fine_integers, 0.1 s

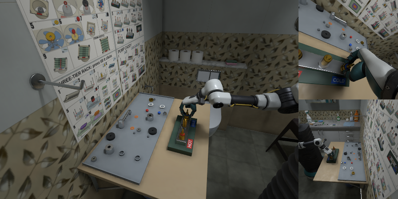R 444 -441 86, 1 1 -100, 86 -51 0, 19, tips 15 30 124, 24 64 125, 6 64 125, -10 41 58, -22 41 52. Base. Camera 582 246 638, 9 -83 -55, -100 -9 -3
44374,-44058,8586,-27251,-15603,-150,1926,1516,3009,12354,2375,6427,12494,630,6444,12452,-987,4140,5799,-2165,4109,5249,0,0,0

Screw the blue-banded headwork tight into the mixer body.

44455,-44076,8644,-30247,-8556,-18,446,1771,4686,11847,2188,5410,12183,616,5685,12161,-988,4164,5650,-2145,4130,5174,12,11,-3
